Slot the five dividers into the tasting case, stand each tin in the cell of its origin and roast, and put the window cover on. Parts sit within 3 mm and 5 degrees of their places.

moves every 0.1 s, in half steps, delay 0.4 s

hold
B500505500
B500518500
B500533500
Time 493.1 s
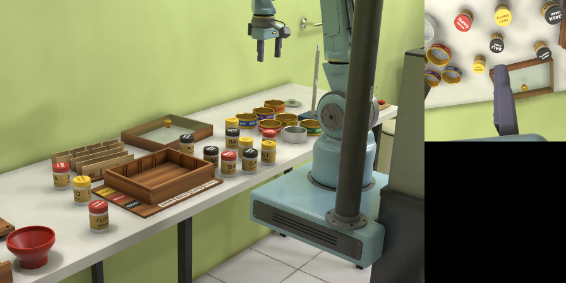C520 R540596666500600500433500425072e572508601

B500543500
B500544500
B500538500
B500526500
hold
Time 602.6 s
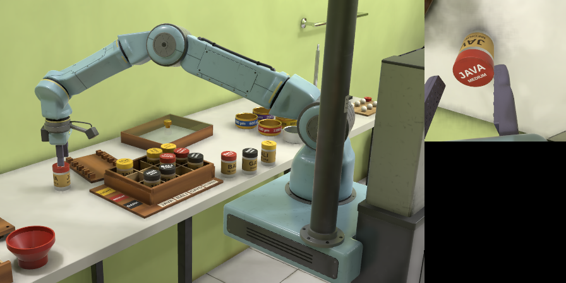C520 R405656607500600500505500400055e479573596

hold
R500500500500500500489
hold
hold
hold
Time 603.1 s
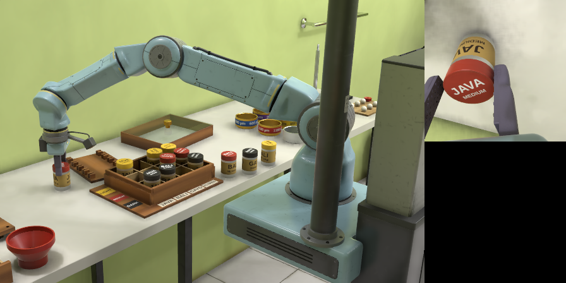C520 R403662608500600500505500400055e477579597

R500496500500500500490
R500476500500500500490
R500448500500500500490
R506418499
R517402498
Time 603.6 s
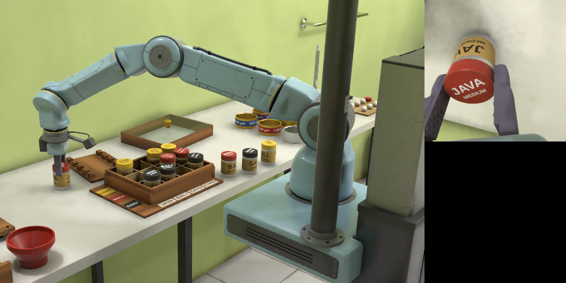C520 R403662608500600500505500400045e477579597

R542406495e543410507
R569420491
R587450491
R595476487
R602490487
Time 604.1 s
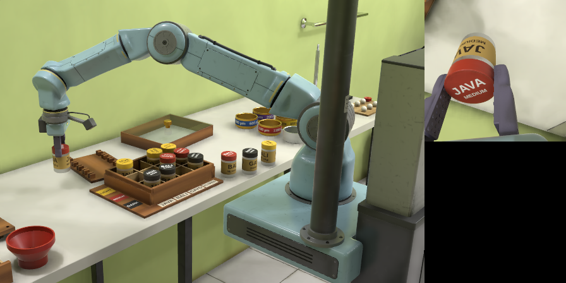C520 R405646608500600500505500400043e481568596

R608496487
R610502488
R608508487
R590528487
R563550492
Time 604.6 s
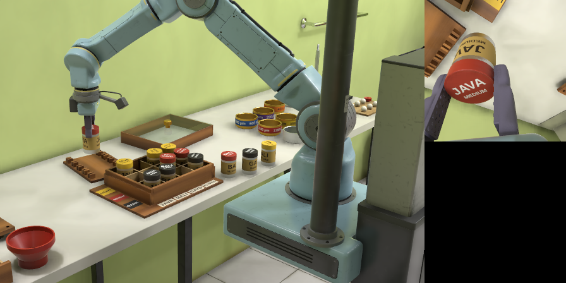C520 R428634605499600500505500400043e499542597

R535552498
R517542498
R504524498
hold
hold
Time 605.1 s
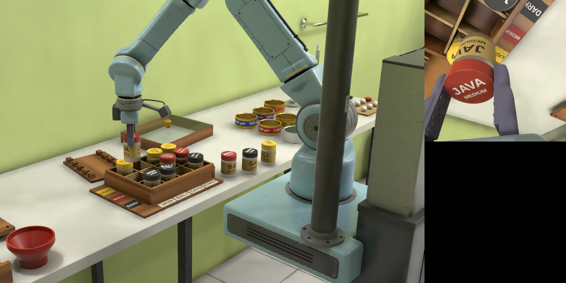C520 R453640602500600500506500400043e511531597

hold
hold
R500518500
R500538500
R500554500
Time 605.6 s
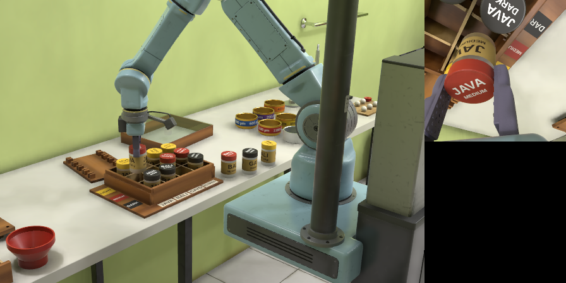C520 R456646602500600500506500400043e509533598

R502560501
R502548501
R500530500500500500512
R500512500
R500504500
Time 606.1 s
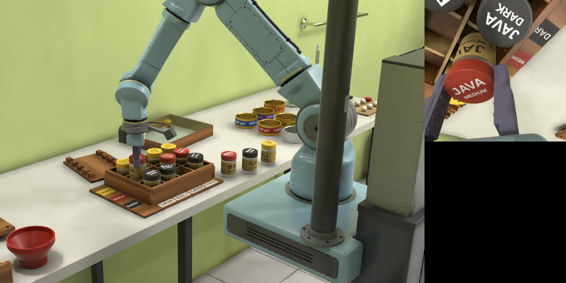C520 R456655602500600500506500400043e505536599

hold
R500498500
R500482497
R504462495
R519442502500502500500
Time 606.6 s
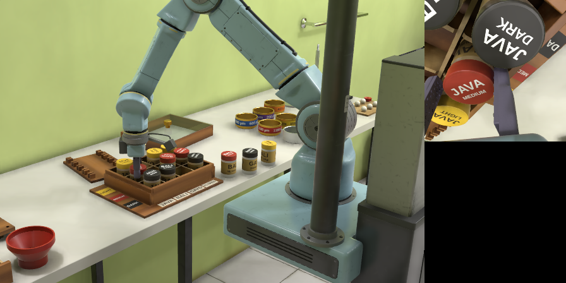C520 R456661602500600500506500400056e501541600

R534432515501504498500
R558444526500504497500
R579466535499506494500
R590486541499508494500
R593496544499508494500
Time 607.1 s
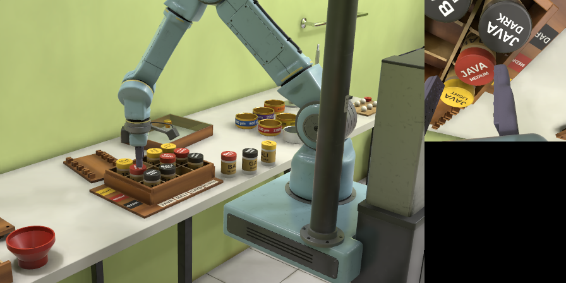C520 R458651602500600500505500400056e506536598

R593500544499508494500
R596500544499506494500
R596500544499506494500
R591500543501508496500
R591500543501508496500
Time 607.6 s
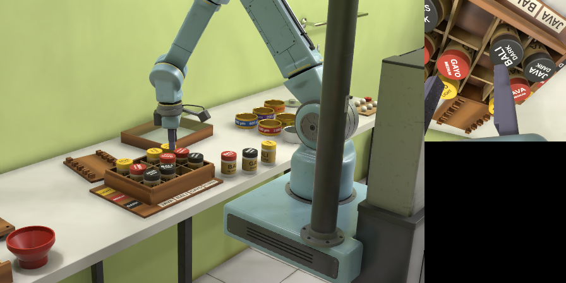C520 R481644613504600500498500400056e521526601

R590502541499508494500
R575514535
R554528525500504497500
R530532514
R513530506
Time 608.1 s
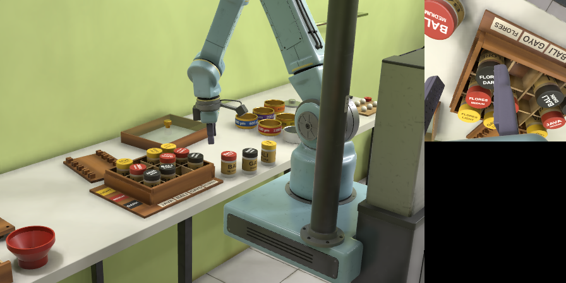C520 R507644625509600499491500400056e534521606

R502516501
R500506500
hold
hold
R498512506
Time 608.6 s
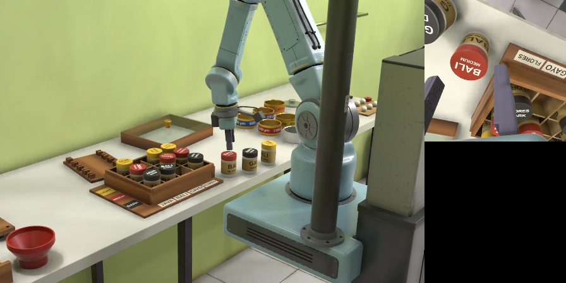C520 R517651630510599498488500401056e536524613

R496526512
R494540511
R497544507
R498536506
R501522508
